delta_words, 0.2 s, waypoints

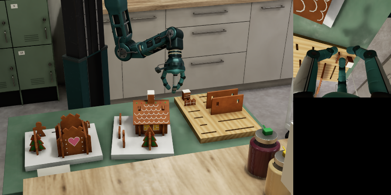R 114 892 1753, -3 100 7, -5 -8 100, 27, tips 0 -21 153, 19 11 152, -19 11 152. Base. Camera 1030, 0 47 88, 100 1 0

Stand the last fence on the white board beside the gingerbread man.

R right 55 down 21 away 28 tipnear 3 ccw 7 tipright 2 close 1t500500500i500500500m500500500 B500500500
